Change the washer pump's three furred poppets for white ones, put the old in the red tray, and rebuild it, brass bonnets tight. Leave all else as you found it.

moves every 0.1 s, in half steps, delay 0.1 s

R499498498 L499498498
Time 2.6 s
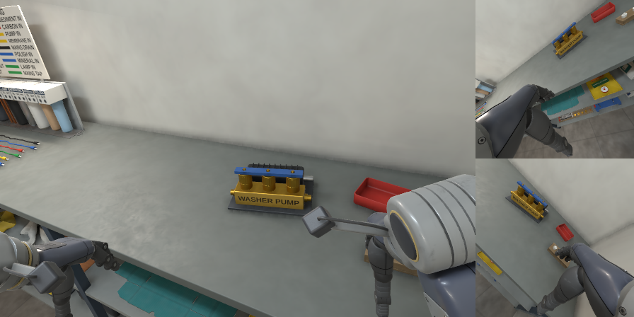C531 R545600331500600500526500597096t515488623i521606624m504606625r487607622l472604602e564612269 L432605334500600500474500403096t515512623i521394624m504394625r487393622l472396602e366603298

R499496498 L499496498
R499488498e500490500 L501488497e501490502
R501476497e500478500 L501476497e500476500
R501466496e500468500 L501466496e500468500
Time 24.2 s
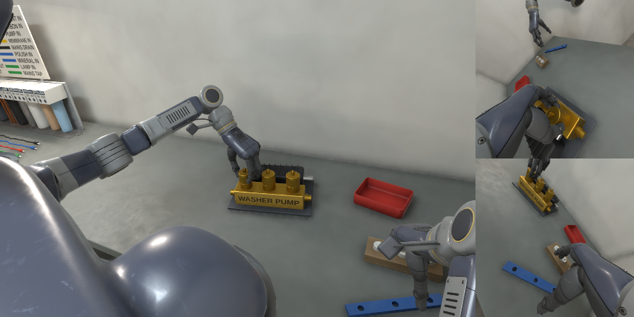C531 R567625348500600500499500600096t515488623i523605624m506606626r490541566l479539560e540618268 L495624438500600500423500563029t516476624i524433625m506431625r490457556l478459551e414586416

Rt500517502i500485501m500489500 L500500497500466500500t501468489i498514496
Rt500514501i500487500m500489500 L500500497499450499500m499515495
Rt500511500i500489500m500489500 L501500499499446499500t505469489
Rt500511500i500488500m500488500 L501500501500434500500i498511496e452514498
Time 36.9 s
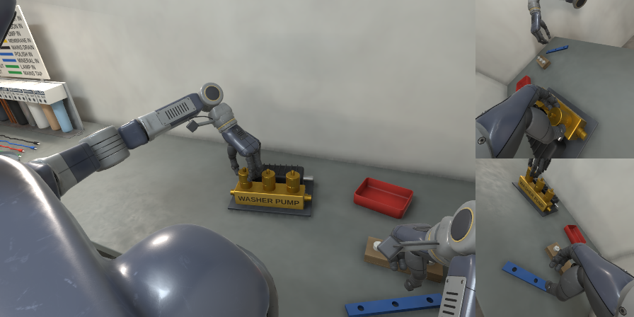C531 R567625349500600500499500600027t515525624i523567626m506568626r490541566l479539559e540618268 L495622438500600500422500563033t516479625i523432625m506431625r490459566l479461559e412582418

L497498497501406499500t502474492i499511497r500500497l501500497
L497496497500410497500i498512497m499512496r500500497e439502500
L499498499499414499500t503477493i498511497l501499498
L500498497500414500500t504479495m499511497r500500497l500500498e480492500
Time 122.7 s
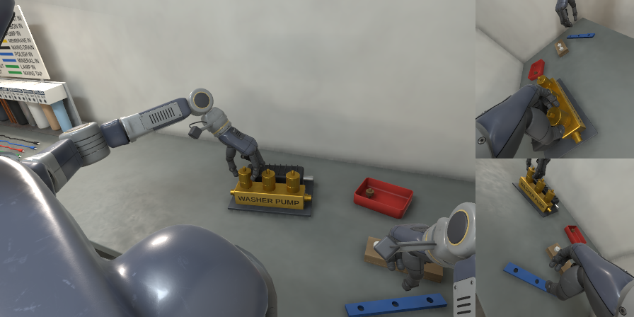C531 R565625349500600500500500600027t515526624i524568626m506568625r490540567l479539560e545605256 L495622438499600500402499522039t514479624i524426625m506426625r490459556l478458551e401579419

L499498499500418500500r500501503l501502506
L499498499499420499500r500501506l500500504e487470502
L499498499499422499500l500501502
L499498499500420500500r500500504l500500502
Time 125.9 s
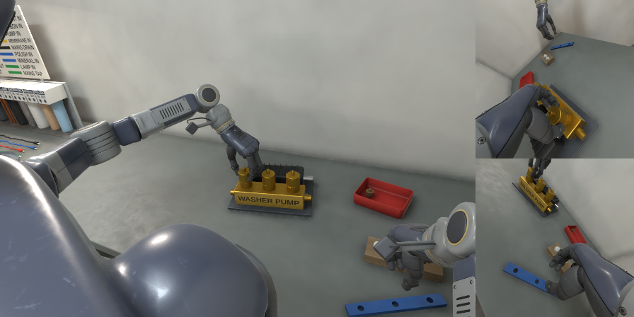C531 R566625349500600500500500600027t515526624i524568626m506568625r490540567l479539560e545605256 L495623438500600500420501560031t514477624i523430625m506431625r490457556l478458551e408578419

Lt502483496
Lt502484496
Lt502488498i499504499m500504499
Lt501496500i500501500m500502500
L497498497501494501500t500501500i500499500m500499500
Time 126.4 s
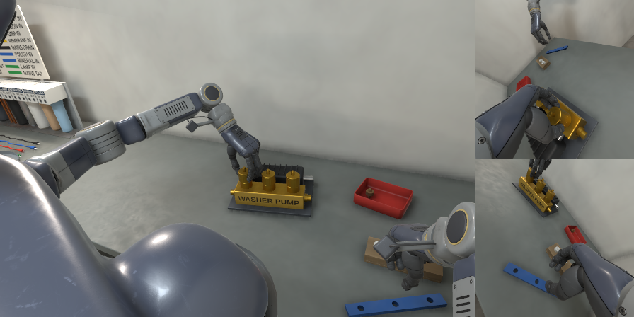C531 R566625349500600500500500600027t515526624i524568626m506568625r490540567l479539560e545605256 L495623438501600499423501563031t513477624i524431625m506431625r490457556l478458551e411578419

L497498497501458501500t500502500i500498500m500498500
L496500499501418501500t501502500i500496500m500496500e421506504
L496498499500406500500t501503500i500495500m500495500
L496498499501412499500t501502500i500496500m500495500r500500503l500502504
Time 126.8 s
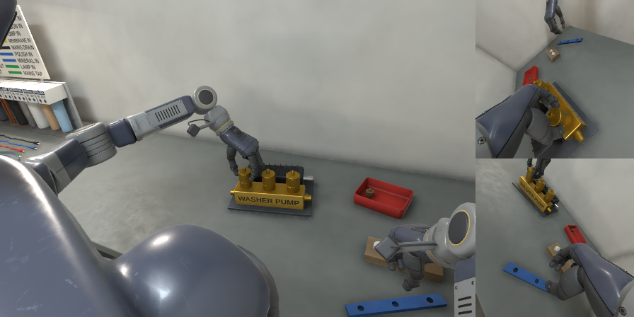C531 R566625349500600500500500600027t515526624i524568626m506568625r490540567l479539560e545605256 L495623438499600500407499536037t513480625i524429626m506429626r490457556l478458551e402579419

L499500499501416499500r500501504l500501503e462466502
L500500500499420499500t501500500i500499500r500502507l501502506
L499498499499422499500r499501504e500470503
L497498497500420500500t501500500r499500503l500501504
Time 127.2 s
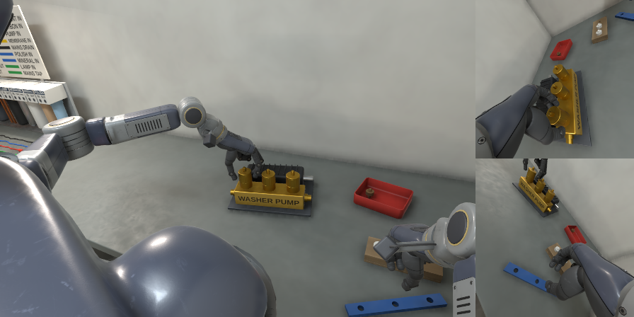C531 R566625349500600500500500600027t515526624i524568626m506568625r490540567l479539560e545605256 L495623438500600500404500473043t514482625i524425626m506424626r490459561l478460555e392573419

L499498499500418500500r500500502l500500502
L500498500500416500500r500500502
L499500499500406500500e572488503
L499500499500396500500r500501501e592488497
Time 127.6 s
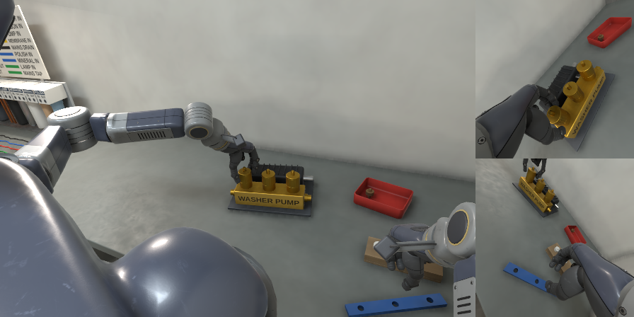C531 R566625349500600500500500600027t515526624i524568626m506568625r490540567l479539560e545605256 L495623438500600500438500422043t515482625i524425626m506424626r490459564l478461559e399568420

L500498500500392500500
L499498499500390500500t500496500i500504500m501504500r500501501e608504479
L496500499499390501500t500494500i500505500m501506500
L496500499499396501500i500506500m500506500e597510465
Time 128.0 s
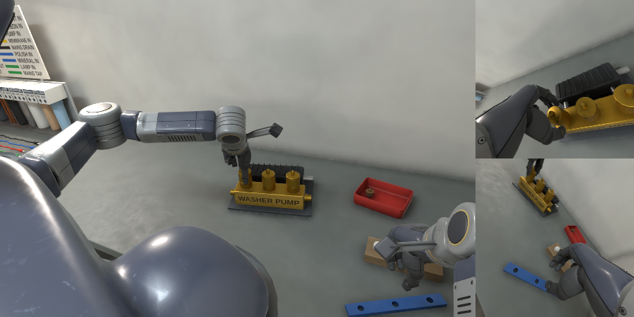C531 R566625349500600500500500600027t515526624i524568626m506568625r490540567l479539560e545605256 L495622438501600500514500401041t515481625i524425626m506425626r490460566l479461559e420567418

L496502496499432501500t500499500i500501500m500501500
L497500497500480500500t501489498i499506499m500506498r500500499
L497500497500538500500t502478494i498511497m499511496r500500497l501500498
L496498499500584500500t502475492i498514496m499513495e426490528
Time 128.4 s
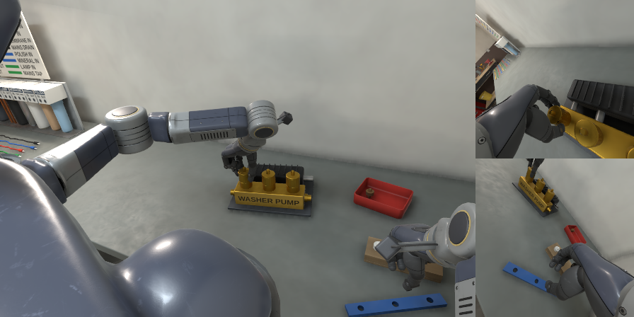C531 R566625349500600500500500600027t515526624i524568626m506568625r490540567l479539560e545606256 L495622438500600500560500420033t515476624i524429626m506428626r490460566l479461559e433569413

L496498499500604500500t501479494i499512497m500512496r500500497l501499497
L496498499500608500500i499513497r500500497e399490525
L497498497499608499500t501481495i499512498m500511497r500500497l500500498
L499498499499608499500t500483495i498511498m500510497r500500497l500500498e403504509
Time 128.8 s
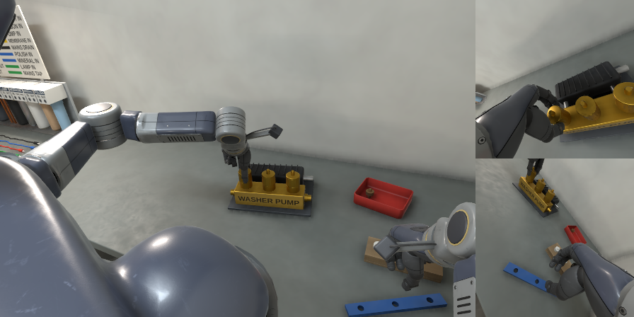C531 R566625349500600500499500600027t515526624i524568626m506568625r490540567l479539560e545605256 L495623438500600500492500400030t516475624i524430625m506430625r490460562l479460556e414567419

L500498497501600499500t500485496i498509498m500509497l500500498e419502503
L498498496501590499500t500487497i499508498m500508498r500499497l500499498e439500500
L498498496499584499500t500489497i499507498m500507498l500499498
L500498497499580499500t501490498m500507498l500499498
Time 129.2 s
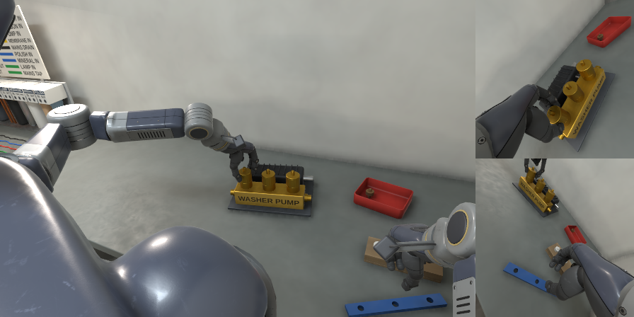C531 R566625349500600500500500600027t515526624i524568626m506568625r490540567l479539560e545605256 L495623438499600501425500433031t515475624i524430626m506429626r490460559l479460553e396567420

L500498497499576499500r500499499
L498498496499576499500t501489498l500499499
L498498496499578499500t501487497r500499499e524536498
L498498496500580500500r499499499
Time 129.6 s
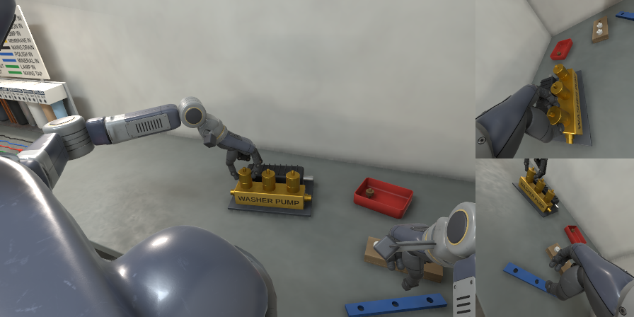C531 R566625349500600500500500600027t515526624i524568626m506568625r490540567l479539560e545605256 L495623438499600500401499487031t514476624i524430625m506430626r490459557l478459551e393575419

L499498499500590500500t502487497r499499499
L497498497500600500500t502488498
L498498496501574499500t501495499i500503499m500503499
L498498496501532499500t499500500i500499500m500499500r501500500
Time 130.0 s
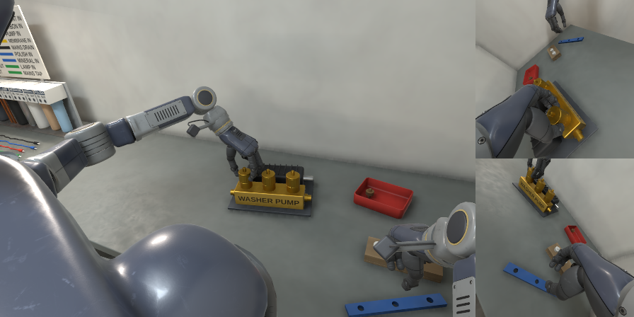C531 R566625349500600500500500600027t515526624i524568626m506568625r490540567l479539560e545605256 L495623438499600500415500552031t514476624i524431625m506430626r490458556l478458551e407579419

L497498497500478500500t499501499i500497500m500497500
L496498499501426501500t500501499i500496500m500496500e427506504
L496498499501406501500t501502500i500495500m500495500
L497498497501410499500t501504500r500501502l500501501
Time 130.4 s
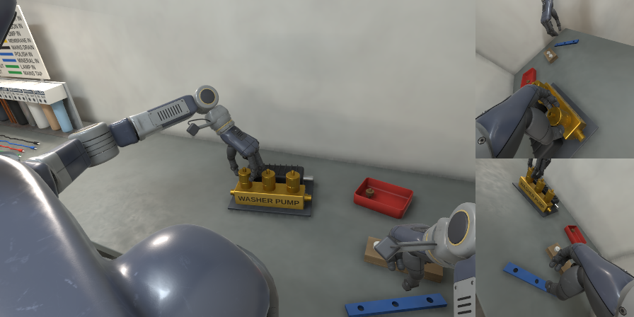C531 R566625349500600500499500600027t515526624i524568626m506568625r490540567l479539560e545605256 L495623438499600500409499541036t513479624i524428625m506428625r491458556l478458551e403579419

L499498499500416497500t501503500r500502506l501502505e455474501
L499500499499420499500l500501504
L499500499499422499500i500499500l501502504e497472503
L499498499500422500500r499500502l501502503
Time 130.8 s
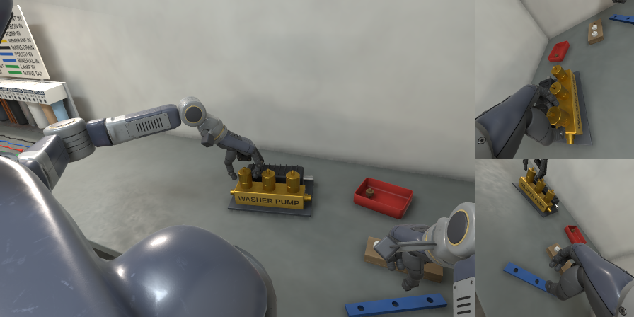C531 R566625349500600500500500600027t515526624i524568626m506568625r490540567l479539560e545605256 L495623438499600500403499477043t514482624i524425625m506424626r491460561l478460555e392574419

L499498499500418500500m501500500r499500502l501501503
L499498499500416500500r500500502
L499498499500410500500r500500502e565484501
L500498500500398500500r500500502l500500501
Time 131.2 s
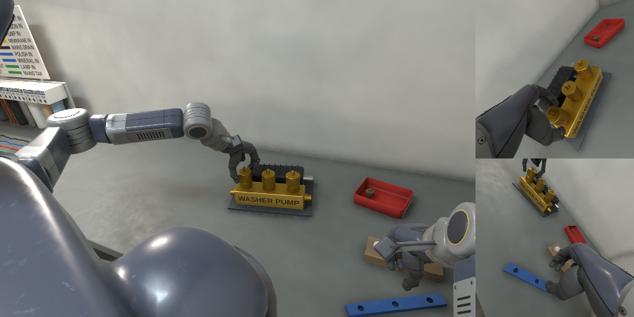C531 R566625349500600500500500600027t515526624i524568626m506568625r490540567l479539560e545605256 L495623438499600500434500425043t514482624i524424625m506424626r490460564l479461558e398569420

L499500501500392500500e603494491
L497502500500390500500m500501500
L497500500500390500500t500495501i500504501m500506500e606508474
L497500497499392501500
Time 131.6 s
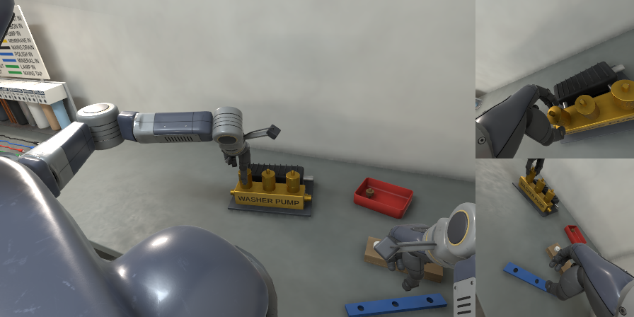C531 R566625349500600500500500600027t515526624i524568626m506568625r490540567l479539560e545605256 L495623438501600500508500400043t515482624i524424625m507424626r490460566l479461559e418568418

L496500496499420501500i500505500m500506500
L496502496499464501500t500499499i500502499m500501499
L496500499499520501500t501493498i499505499m499504498r500500499e486492506
L497498497500572500500t501486496i499508498m499507497r500500497l501499498
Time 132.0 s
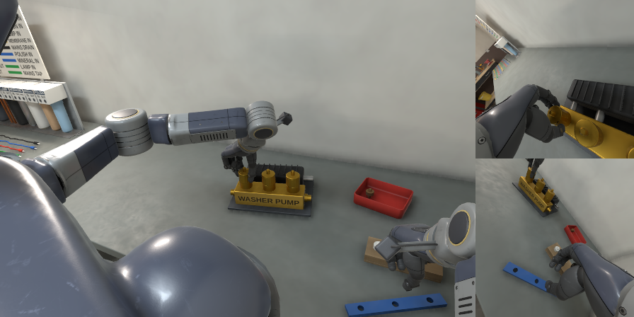C531 R566625349500600500499500600027t515526624i524568626m506568625r490540567l479539560e545605256 L495623438500600500561500420034t515478625i524428626m507429626r490460566l479461559e433570413

L497498497499600499500t502478494i499512497m500511496e409490532
L497498497499608499500t502473491i499515496m500514495r500500497l501500497
L497498497500608500500r500500497l500500498e394492521
L500498497500608500500i498515496l500500498
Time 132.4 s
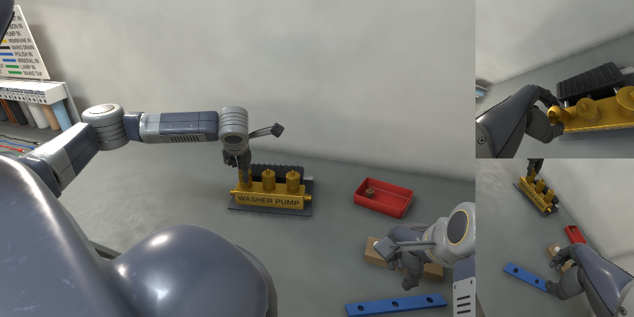C531 R565625349500600500499500600027t515526624i524568626m506568625r490540567l479539560e545605256 L495623438500600500498500400030t515475624i524429625m506431625r490460563l479461557e415568419

L500496497500602500500t501475492m500512496r500500497l500500498e415506505
L498496496500592497500t501477493i498514497l500499498e434498500
L498498496500584497500t501481494i498512497m500510497r500499497l500499498
L500498497499580499500t502483495i498511497m500510497l500499498
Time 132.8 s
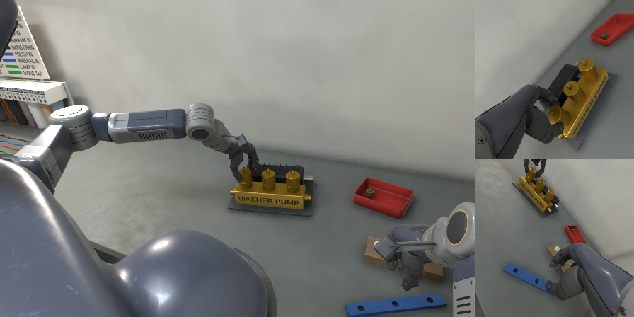C531 R566625349500600500500500600027t515526624i524568626m506568625r490540567l479539560e545606256 L495623438499600500428500430030t515474624i524429625m506430625r490460559l479460554e397568420

L498496496499576499500t501485496i499510497m500508497r500499498l500499498
L498498496499576499500t501486497i499509498m500508498r500499499e503536497
L498498496500578500500l500499499
L498498496500580500500t502484496r499499499
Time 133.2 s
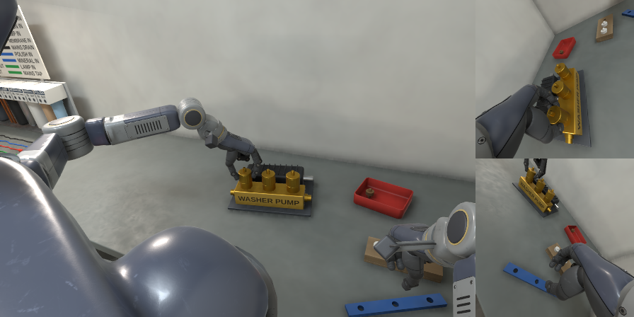C531 R566625349500600500499500600027t515526624i524568626m506568625r490540567l479539560e545605256 L495623438500600500402500482031t514475624i524429625m506430625r490459557l478459552e392574419

L498498496500586500500m500508497r499499499
L498498496500594500500
L500498494500584500500
L498498493500548500500
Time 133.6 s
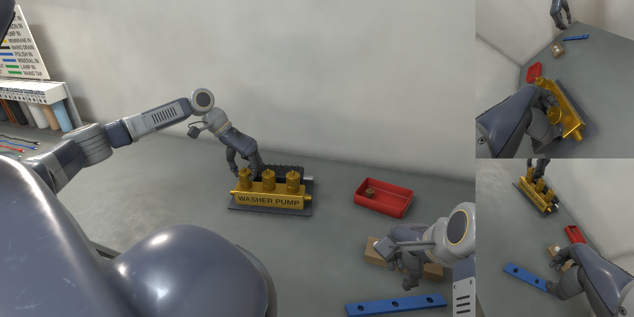C531 R566625349500600500500500600027t515526624i524568626m506568625r490540567l479539560e545605256 L495623438500600500411500546031t514476624i524430625m506431625r490458556l478458551e405579419

hold
Lt502482495r500499500
hold
Lt502489498i499505499m500504499
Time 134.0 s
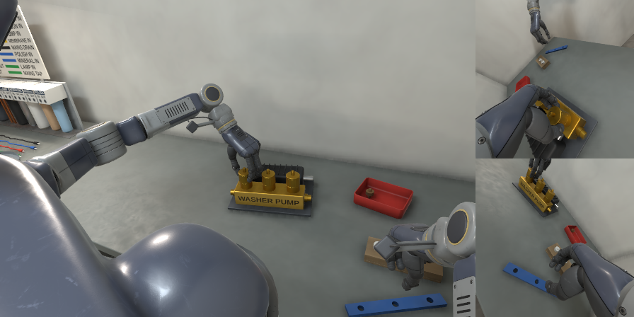C531 R566625349500600500499500600027t515526624i524568626m506568625r490540567l479539560e545605256 L495623438500600500423500564031t514476624i523431625m506431625r490458556l478458551e411579418

Lt501498500i500501500m500501500r500501500
L497498497500484500500t500501500i500499500m500499500
L497498497501444501500t500502500i500497500m500497500e444508504
L496498499501412501500t501502500i500496500m500496500
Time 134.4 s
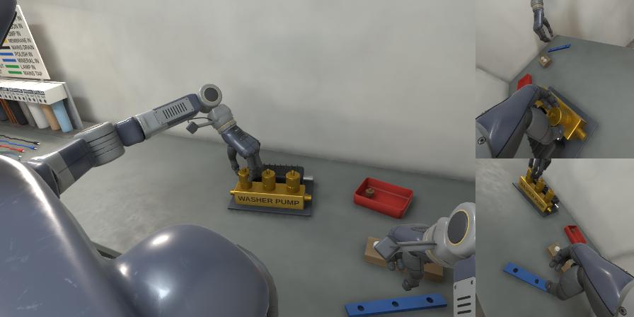C531 R566625349500600500500500600027t515526624i524568626m506568625r490540567l479539560e545605256 L495623438500600500416500555034t513479624i523430625m506430625r490458556l478458551e410579419

L496498499501408499500t501502500i500496500m500496500e424490502
L497498500501414499500
L499500499499418499500t501502500i500498500m500498500r500502503l500500503
L500500497499420499500t501501500r500501506l501502505
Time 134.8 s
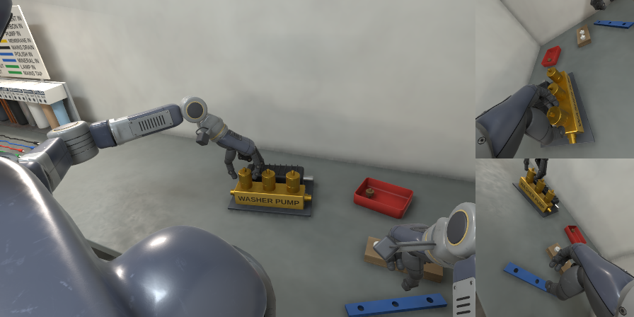C531 R565625349500600500500500600027t515526624i524568626m506568625r490540567l479539560e545605256 L495623438500600500400500490041t514481624i523426625m506426625r490458556l478458551e394577419

L499500499500422500500m500499500r500501505l500501503e503474503
L499498499500420500500l501502505
L499498499500416500500r500500502
L499498499500412500500r500500502e555484503
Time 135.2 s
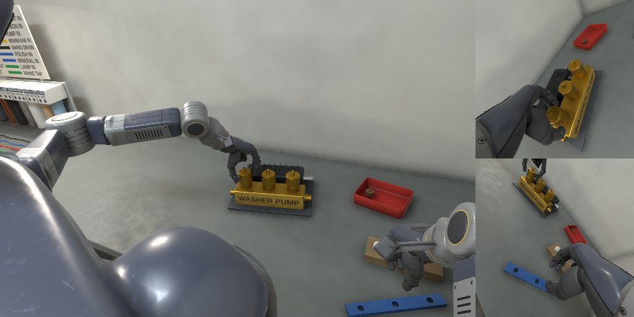C531 R566625349500600500500500600027t515526624i524568626m506568625r490540567l479539560e545605256 L495623438500600500424500435042t514482624i523425625m506425625r490460562l478461557e394571420

L499500499499404499500r500500502l500500502e581484500
L499498501500394500500r500500502l500500501
L497498500500392500500r500500502e604500487
L499500499499390501500t501495500i500504500m500504500
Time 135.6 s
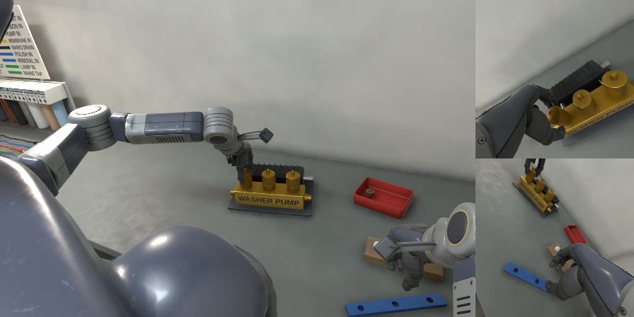C531 R566625349500600500500500600027t515526624i524568626m506568625r490540567l479539560e545605256 L495623438501600500489500401043t514482624i523425625m506425625r490460565l478461560e410568420

L499500499499390501500e612510467
L496500496499404501500t500495500i500504500m500504500
L493502496499446501500t500496500i500504500m500504500
L496502496500498500500t501491498i500504499m500504499
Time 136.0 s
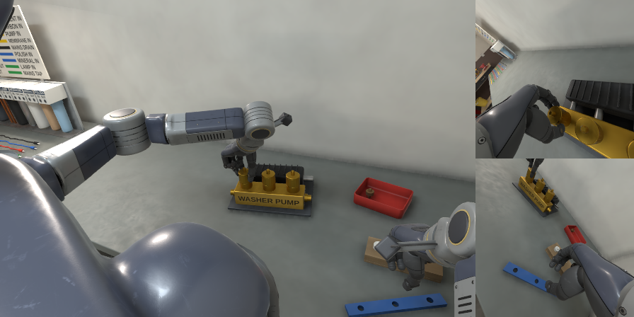C531 R566625349500600500499500600027t515526624i524568626m506568625r490540567l479539560e545605256 L495623438500600500559500419034t515477624i524428625m506428625r490460566l478461560e431570413

L496500499500552500500t502476493i499512497m500511496r500500497l501500498e454492519
L497500500500592500500t503466487i498518495m500517493
L497498500500606500500t502469488i498516495m500515494r500500497l501500497e406488529
L499498499500608500500t502470490i498516496m500516495r500500497
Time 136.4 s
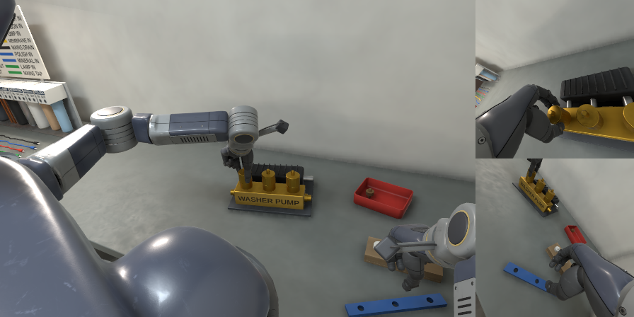C531 R566625348500600500499500600027t515526624i524568626m506568625r490540567l479539560e545605256 L495623438500600500516500401030t515474624i524430625m506430625r490460563l479461558e423569417

L499498499500608500500t502473491i498515496m500515495l501500497e394500515
L499498499499606499500t502476492i498514497m500513496r500500497
L500498497499596499500t502479494i498511498m500511497l500500498e424500502
L498498496500588497500t502483495i498509498m500509497r500499497l500500498e446496498
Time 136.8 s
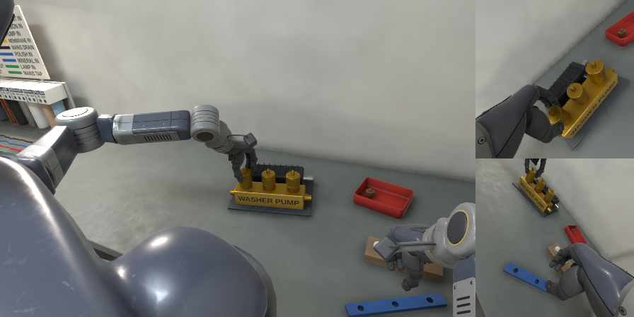C531 R566625349500600500500500600027t515526624i524568626m506568625r490540567l479539560e545605256 L495623438499600499440499420030t515475624i524430625m506430625r490460560l479461554e401569420

L498498496501582499500t502486497i499508499m500508498l500499498
L500500497501578499500t502489498i499507499m500507498r500499498
L500498497500576500500r500499499l500499499
L498500496500576500500t501489497i499506498m500506498l500499499
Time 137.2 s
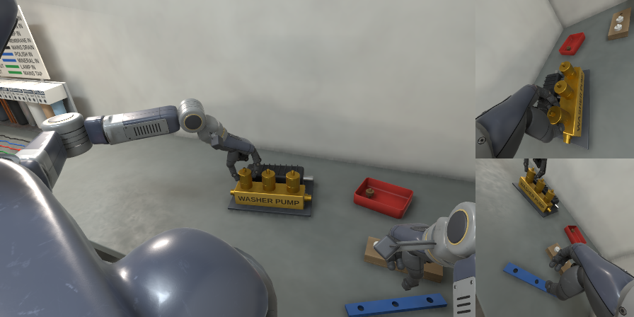C531 R566625349500600500500500600027t515526624i524568626m506568625r490540567l479539560e545606256 L495623438500600500403500477031t515476624i524430626m506430625r490459557l479460552e392574419

L498500496500578500500t501490497i499505498r499499499e530532498
L498500496500582500500t501490498i499505499r499499499l500499499
L498500496500592500500t502485497i499507499m500507498r500499499
L498500496500596500500e595494497
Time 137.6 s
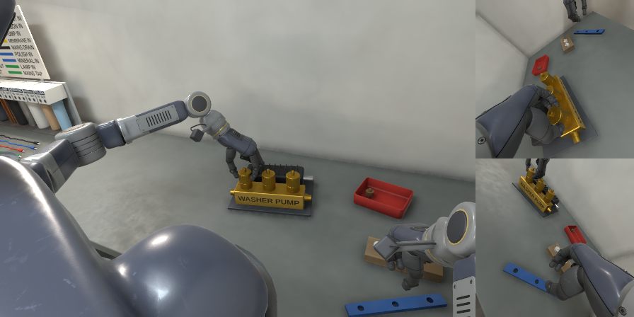C531 R566625349500600500500500600027t515526624i524568626m506568625r490540567l479539560e545605256 L495623438500600500405500530031t515476624i523430625m506430625r490458556l478459551e398579419

L498500496500564500500t501494499i500503499m500503499
L497498494501520499500t500501500i500499500m500499500r500501500
L496498496501466501500t500502500i500497500m500497500l500501501
L496500499501420501500t500502499i500495500m500496500e424506504
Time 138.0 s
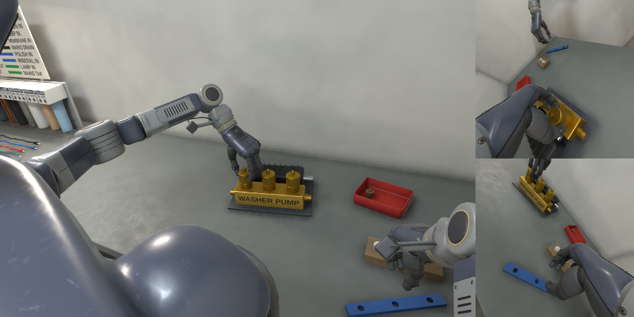C531 R566625349500600500499500600027t515526624i524568626m506568625r490540567l479539560e545605256 L495623438500600500420500560034t515479625i523430625m505430625r490458556l478459551e411578419

L496498499501408499500t500502500m500496500
L499498499501414499500t500502500m500496500
L500498500500420500500i500499500r500501502l501501503e460466501
L499498499499422499500i500499500r500501506
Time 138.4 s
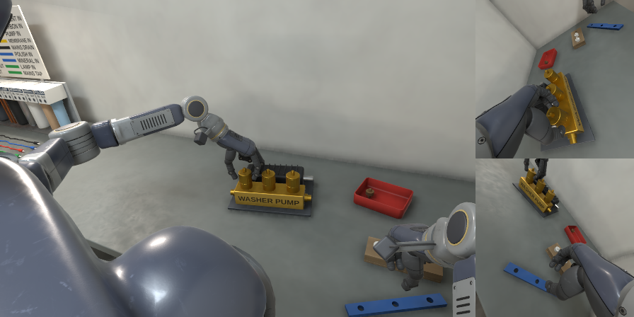C531 R565625349500600500500500600027t515526624i524568626m506568625r490540567l479539560e545605256 L495623438499600500400499498041t515481624i523426625m505425625r490459556l478460552e395577419

L497500497499424499500t500501500i500499500m501499500e496476502
L500500497500422500500l500499504e511514500
L499498499500416500500r500500502l500500503e535550498
L499498501500408500500r500500502l500500503e556556496
